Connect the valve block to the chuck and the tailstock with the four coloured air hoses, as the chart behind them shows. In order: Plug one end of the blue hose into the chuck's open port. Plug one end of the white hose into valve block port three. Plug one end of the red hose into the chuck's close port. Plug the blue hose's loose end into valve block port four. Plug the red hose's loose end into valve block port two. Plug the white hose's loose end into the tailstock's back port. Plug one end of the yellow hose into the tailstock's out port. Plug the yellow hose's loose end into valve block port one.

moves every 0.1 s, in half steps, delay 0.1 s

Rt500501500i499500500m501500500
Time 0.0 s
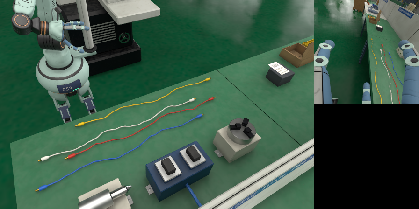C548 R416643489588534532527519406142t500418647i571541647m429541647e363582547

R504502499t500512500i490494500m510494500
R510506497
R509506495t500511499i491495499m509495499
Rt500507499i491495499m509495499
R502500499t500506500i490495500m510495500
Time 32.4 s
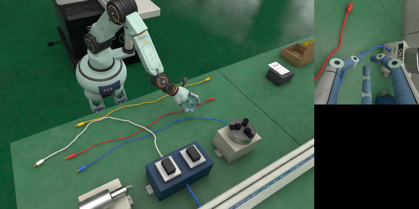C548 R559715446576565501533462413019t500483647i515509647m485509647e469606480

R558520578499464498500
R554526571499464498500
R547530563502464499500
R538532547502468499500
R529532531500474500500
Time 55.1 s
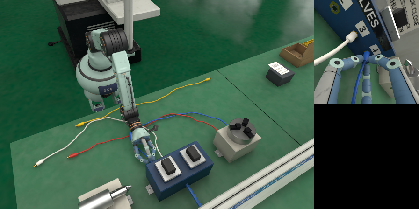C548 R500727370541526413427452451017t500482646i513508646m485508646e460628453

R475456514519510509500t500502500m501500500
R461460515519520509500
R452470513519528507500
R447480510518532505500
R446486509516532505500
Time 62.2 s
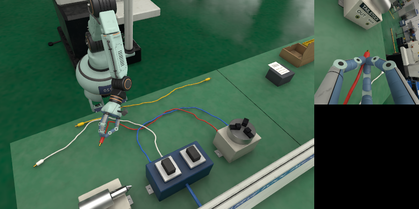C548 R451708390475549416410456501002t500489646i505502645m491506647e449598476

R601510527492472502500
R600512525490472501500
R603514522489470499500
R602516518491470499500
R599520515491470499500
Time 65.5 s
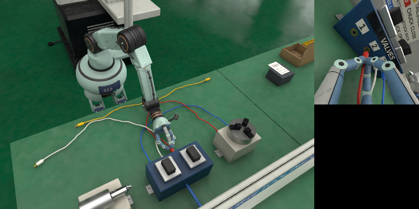C548 R524727387538522410424452456001t500490646i503502645m491507647e478631463

R506498492
R507500487500498500500
R506502486500496500500
R506500486500496500500
R509498482500494500500m508494496
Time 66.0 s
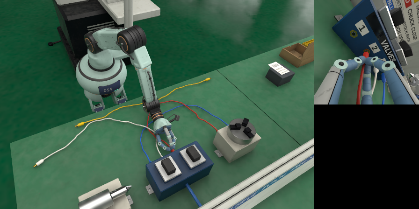C548 R525727386540522411425452455001t500490646i503502645m491507647e478631463

R510500480
R512498477
R515500474i496497497
R516500472
R516500472
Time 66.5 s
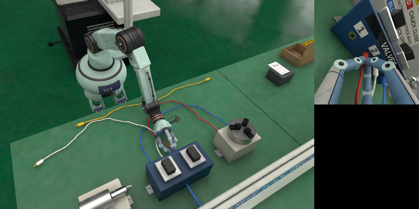C548 R526727383542523412426452453001t500490646i502502645m490508647e477632462

R513500475
hold
R510502478
R503502491
R497502503
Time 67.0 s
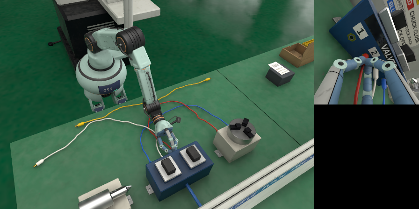C548 R527727382542523412426452453001t500490646i502502644m490509647e477632462

R494504506
R494504508t500506497m507492495
Rm506493496
R497502503t500506497m506493495
hold
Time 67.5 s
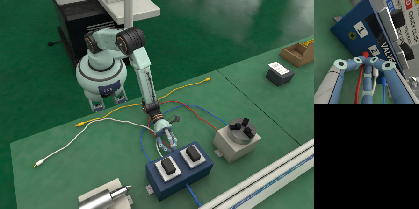C548 R526727384542522412426452453000t500489646i503501644m492507647e477631462

Rm506494496
Rt500505498
R500500500t500502499i500501500m503496498
R501494502t500497500i507505502m497499499
R495478506508500504500t500494500i512507502m493502500
R488460510515502508500t500494500i511507502m493503500
R459454509521508508500
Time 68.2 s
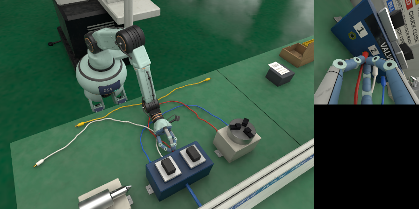C548 R526725384542524412427452452006t500487646i508504645m490506646e476629463

R426460504524516509500
R407468498521520508500m499500500
R400478494519524507500
R399488492516524505500
R397490493516526505500
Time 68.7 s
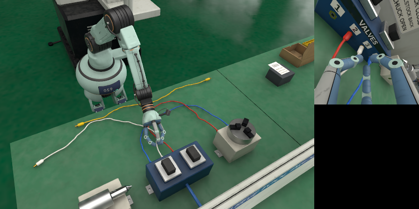C548 R506716385527543414423456454019t500483646i515509647m485509646e464610470

R396490491516526503500
R396492491514524504500
R399494492513524502500
R397496493513526502500
R396496491511524501500
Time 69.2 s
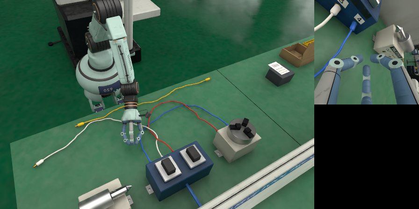C548 R477714384506556417415460466019t500483646i515509647m484509646e453602473

R396498491509524501500
R397500493509524501500
R397502493508522500500
R397502493506522500500
R395504493504522501500
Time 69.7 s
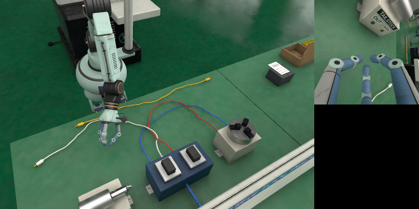C548 R449714382489563423409462482019t500483646i515509647m484509646e443599473

R398506494503522501500
R398508494503522501500
R398510494502522499500
R398512494500522500500
R397514493498522501500
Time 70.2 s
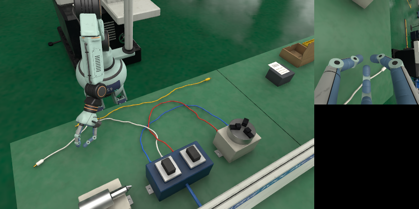C548 R420716381474565429407463499019t500483646i515509647m484509646e434599470

R399516492499522503500
R401520491501522502500
R403526493501524502500
R419530490498524501500
R440534489498522501500
